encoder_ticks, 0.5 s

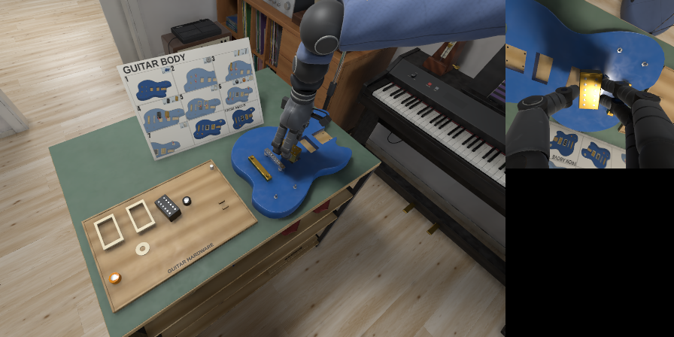R joints 120 42 -121 110 -73 17 37, 726 -267 122, -1 1 -100, -46 89 1, 33, tips 0 -28 176, 15 28 178, -15 27 178. Torso joints 637. Base. Camera 328 86 699, 51 -30 -81, -44 -90 5
3409,2531,669,3305,1222,2238,2473,33,0,-28,176,15,28,178,-15,27,178,637,0,0,2048

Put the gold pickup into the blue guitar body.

3397,2596,632,3226,1211,2218,2523,18,0,-14,172,15,17,175,-15,15,175,636,0,0,2048
